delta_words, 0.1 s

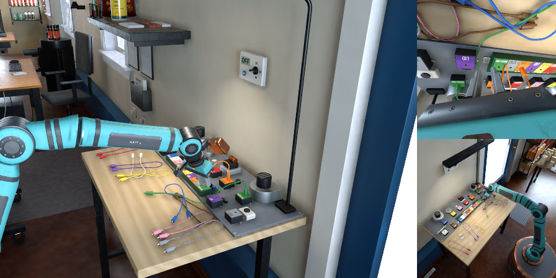R -1 712 1290, 27 91 32, -77 0 64, 21. Camera 802, 1 38 93, 100 -2 0

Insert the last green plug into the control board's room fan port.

R left 35 down 4 away 8 tipnear 7 cw 10 tipleft 7
